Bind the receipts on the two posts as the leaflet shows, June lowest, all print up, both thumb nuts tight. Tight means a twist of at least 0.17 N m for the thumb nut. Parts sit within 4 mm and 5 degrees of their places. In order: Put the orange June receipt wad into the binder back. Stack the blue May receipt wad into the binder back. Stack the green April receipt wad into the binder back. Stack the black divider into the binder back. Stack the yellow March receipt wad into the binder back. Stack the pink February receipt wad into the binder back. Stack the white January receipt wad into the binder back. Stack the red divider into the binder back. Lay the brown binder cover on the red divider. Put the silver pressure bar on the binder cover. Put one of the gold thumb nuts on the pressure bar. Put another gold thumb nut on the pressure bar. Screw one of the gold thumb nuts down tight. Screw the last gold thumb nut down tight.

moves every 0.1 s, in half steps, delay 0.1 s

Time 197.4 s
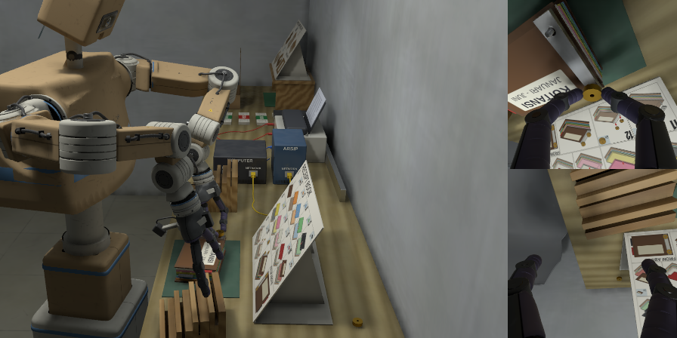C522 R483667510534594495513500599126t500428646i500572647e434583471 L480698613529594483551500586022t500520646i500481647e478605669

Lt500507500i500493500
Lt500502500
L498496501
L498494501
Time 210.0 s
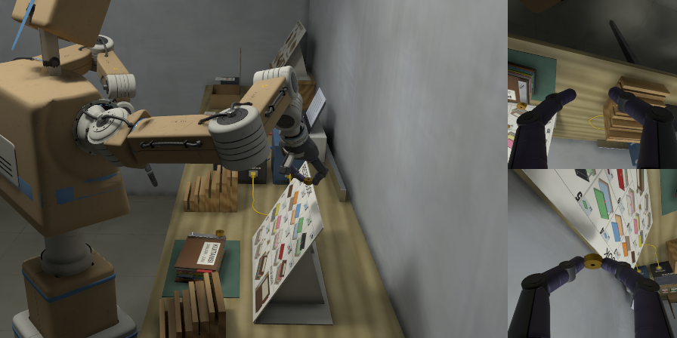C522 R535635564529585545414502551018t500483645i500518646e496582482 L427675650532594511468500595040t500528646i500472647e383586685

R414548558501492502500
R414554556501492502500
R418556553501492502500
R418558553501490502500
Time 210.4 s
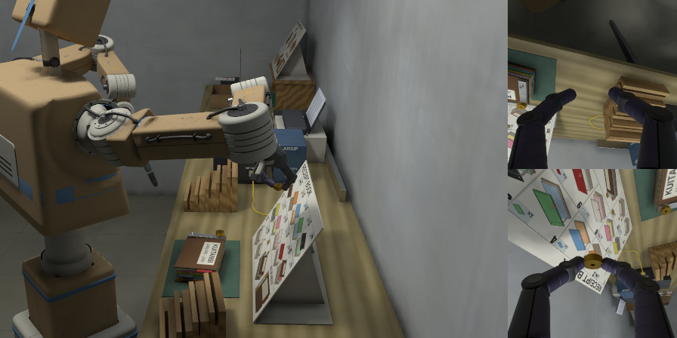C522 R518646576525585546411501546018t500483645i500518646e500582489 L427675650532594511468500595040t500528646i500472647e383586684

R416558554501490502500e524500571
R418556553501492502500
R419554552500492500500
R417556552500492500500
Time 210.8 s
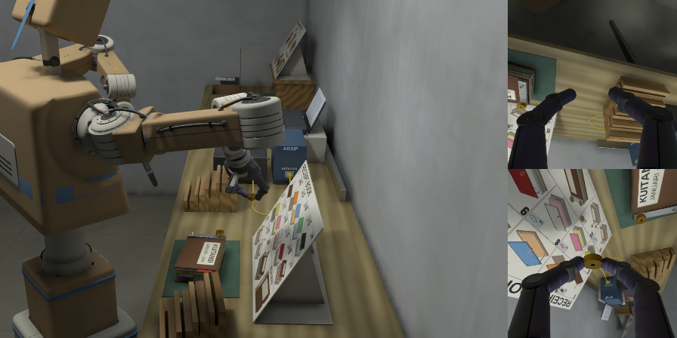C522 R501659588522585548409500541018t500483645i500518646e505582504 L427675650532594511468500595040t500528646i500472647e383586684

R417556552500492500500
R418556553501492502500
R419556552501492502500e489534609
R419556552502492499500e480540613
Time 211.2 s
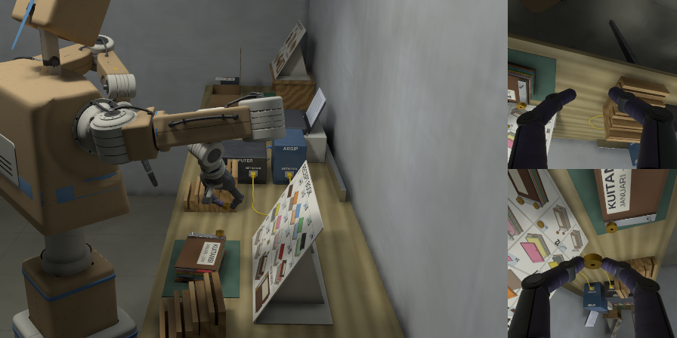C522 R485671599519585549407500536018t500483645i500518646e507587527 L427675650532594511468500595040t500528646i500472647e383586684

R419556552502492499500e469542608
R422554548500492500500e462548593
R427552545500492500500e462552579
R436550538500494500500
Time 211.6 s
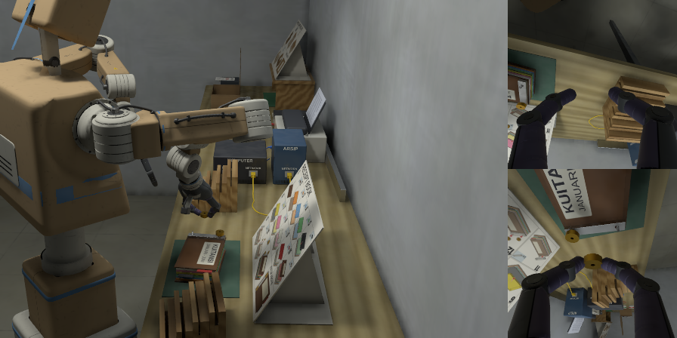C522 R466685612516585550404501529018t500483645i500518646e498599555 L427675651532594511468500595040t500528646i500472647e383586684

R462544523
R482540510502498499500
R494524499
hold
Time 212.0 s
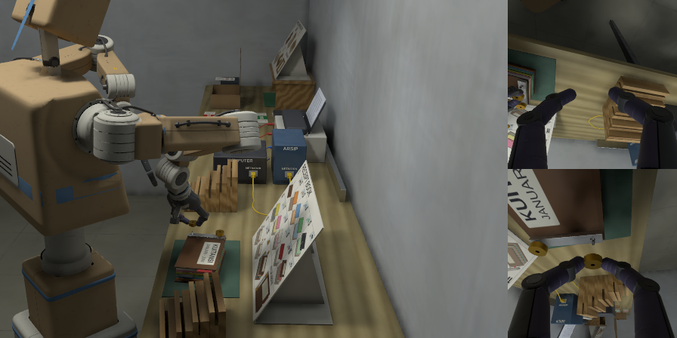C522 R461694615516585550404501528018t500483645i500518646e495606559 L427675651532594511468500595040t500528646i500472647e383586684

Rt500506498i500489496
Rt500503499i500493498
hold
Rt500504499
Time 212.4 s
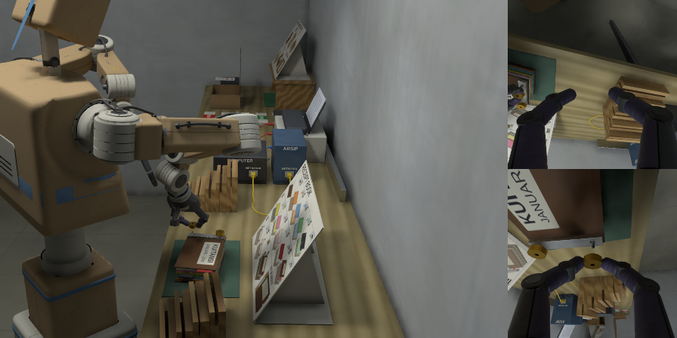C522 R461694615515585551404501528019t500482646i500518646e495607559 L427675651532594511468500595040t500528646i500472647e383586684

hold
R498496497
hold
R498498497
hold
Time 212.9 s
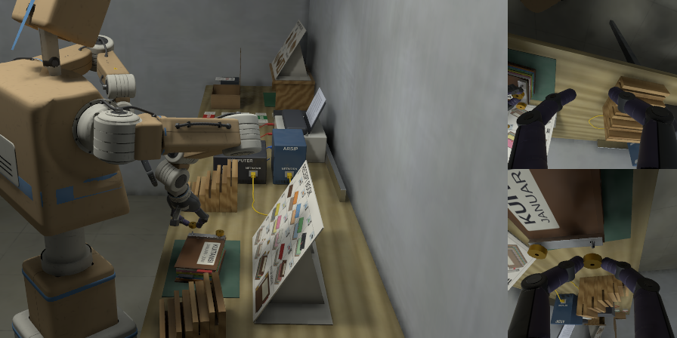C522 R461694615515585551404501528020t500482646i500518646e495607559 L427675651532594511468500595040t500528646i500472647e383586684

hold
R498502494
R498506489
R497508492
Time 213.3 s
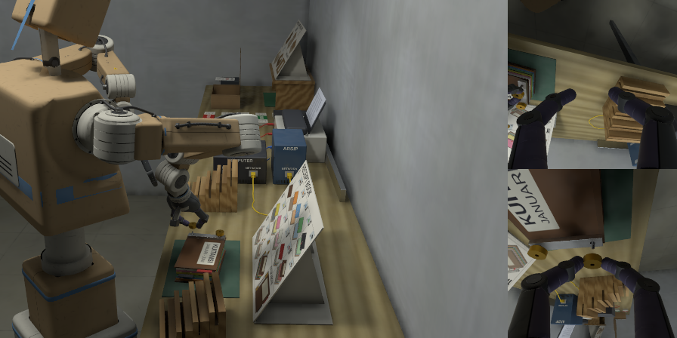C522 R461695614515585551404501528020t500482646i500518646e495608558 L427675651532594511468500595040t500528646i500472647e383586684

R497508495
R499508498
R499508498
R499504498
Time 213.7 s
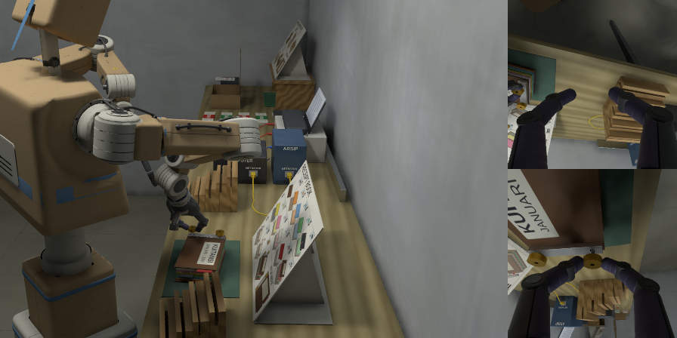C522 R461697614515585551404501528020t500482646i500518646e495610558 L427675651532594511468500595040t500528646i500472647e383586684

hold
hold
R499498498
R499500498
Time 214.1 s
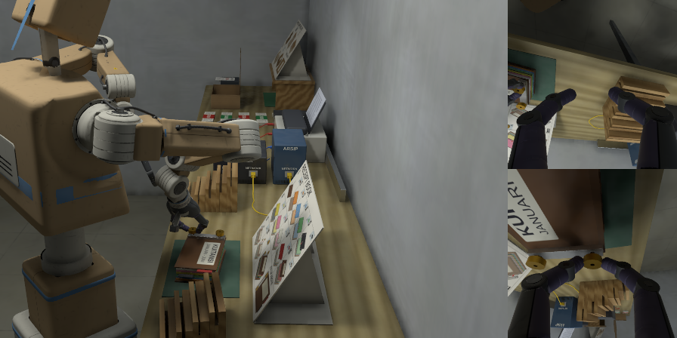C522 R461698614515585551404501528020t500482646i500518646e495610557 L427675651532594511468500595040t500528646i500472647e383586684

hold
hold
R498498497
hold
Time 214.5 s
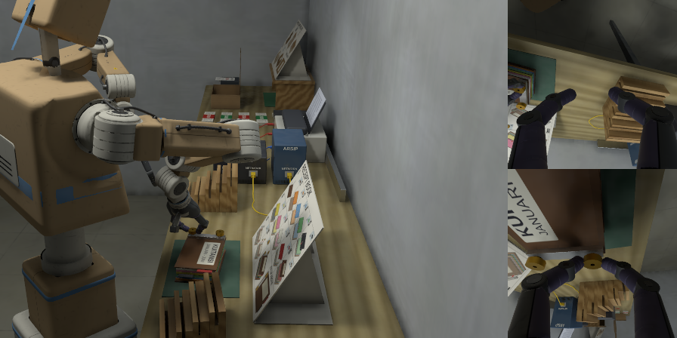C522 R461698614515585551404501528020t500482646i500518646e495611557 L427675651532594511468500595040t500528646i500472647e383586684

Rt500504499i500495498
Rt500501500i500498500
Rt500499500i500501500
Rt500497500i500503500
Rt500495500i500505500
Rt500490500i500510500
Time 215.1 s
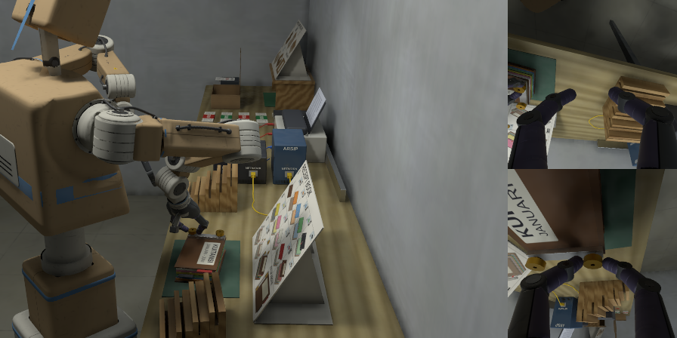C522 R461698613515585551404501528025t500479646i500521646e495611557 L427675651532594511468500595040t500528646i500472647e383586684

Rt500492500i500507500
hold
hold
hold
hold
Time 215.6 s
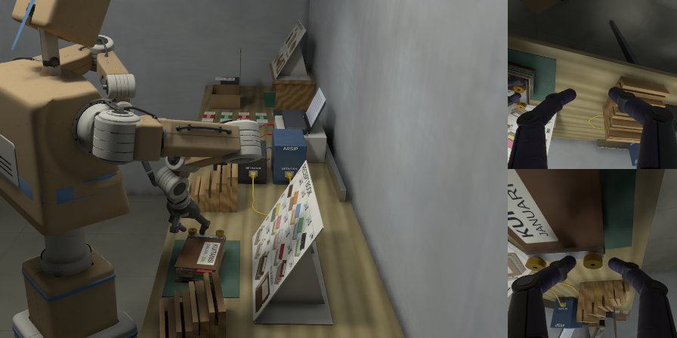C522 R461698613515585551404501528040t500471646i500528646e495611557 L427675651532594511468500595040t500528646i500472647e383586684

R497494499
R497488499
R499470498
R499448498e501456512
R499422498e500432517
